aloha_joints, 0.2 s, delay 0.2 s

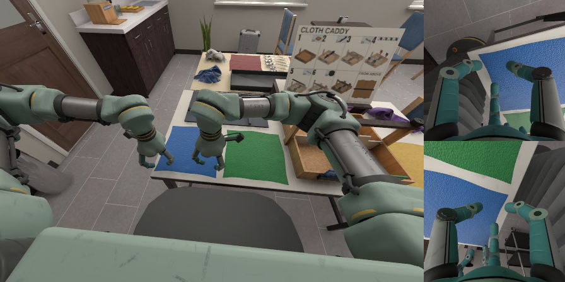R joints 83 8 -85 115 -136 120 82, 360 34 75, 0 0 -100, -96 29 0, 45, tips 0 -32 146, 26 15 146, -26 15 146. L joints 97 53 -108 133 -124 93 67, 364 229 47, 0 0 -100, 97 25 0, 50, tips 0 33 146, 29 -16 147, -29 -16 146. Torso joints 352. Base. Head 5 52. Camera 101 9 529, 61 5 -79, 9 -100 0
[1.690, 0.920, -1.884, 2.322, -2.160, 1.628, 1.162, 0.35, 0.000, 0.033, 0.146, 0.029, -0.016, 0.147, -0.029, -0.016, 0.146, 1.444, 0.148, -1.477, 2.008, -2.366, 2.093, 1.427, 0.32, 0.000, -0.032, 0.146, 0.026, 0.015, 0.146, -0.026, 0.015, 0.146, 0.352, 0.000, 0.000, 0.000, 0.086, 0.908]

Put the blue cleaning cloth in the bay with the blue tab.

[1.642, 0.915, -1.901, 2.310, -2.206, 1.599, 1.180, 0.35, 0.000, 0.033, 0.146, 0.029, -0.016, 0.147, -0.029, -0.016, 0.146, 1.377, 0.135, -1.537, 1.983, -2.427, 2.036, 1.434, 0.35, 0.000, -0.033, 0.147, 0.028, 0.017, 0.147, -0.029, 0.017, 0.147, 0.352, 0.000, 0.000, 0.001, 0.086, 0.908]
